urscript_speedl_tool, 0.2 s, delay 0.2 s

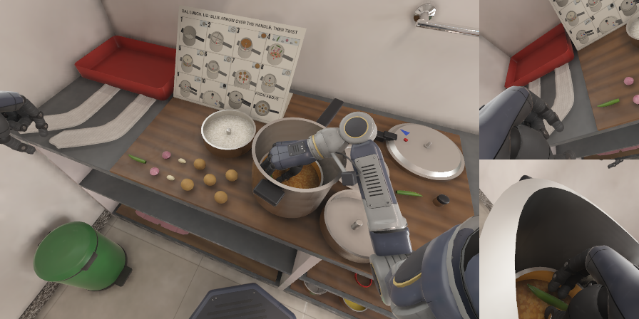R 91 537 318, -24 97 0, -97 -24 -2, 17, tips 15 31 124, 24 62 126, 6 62 126, -10 40 65, -22 40 57. L -401 349 297, 0 100 0, -12 0 -99, 15, tips 15 -26 124, 15 -68 125, 7 -43 74, -10 -41 66, -22 -39 60. Base. Head -9 54. Camera 604, 0 82 58, 100 0 0

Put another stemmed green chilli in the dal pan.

speedl(in_tool([0.000, 0.019, -0.095, 0.01, 0.02, -0.04]), a=5) # right
rq_move(208) # right
set_thumb([0.000, 0.000, 0.000]) # right
set_index([0.000, 0.000, 0.000]) # right
set_middle([0.000, 0.000, 0.000]) # right
set_ring([0.000, 0.000, 0.000]) # right
set_little([0.000, 0.000, 0.000]) # right
speedl(in_tool([0.000, 0.000, 0.000, 0.00, 0.00, 0.00]), a=5) # left
rq_move(216) # left
set_thumb([0.000, 0.000, 0.000]) # left
set_index([0.000, 0.000, 0.000]) # left
set_middle([0.000, 0.000, 0.000]) # left
set_ring([0.000, 0.000, 0.000]) # left
set_little([0.000, 0.000, 0.000]) # left
set_base([0.000, 0.000, 0.00])
set_head([0.00, 0.00])
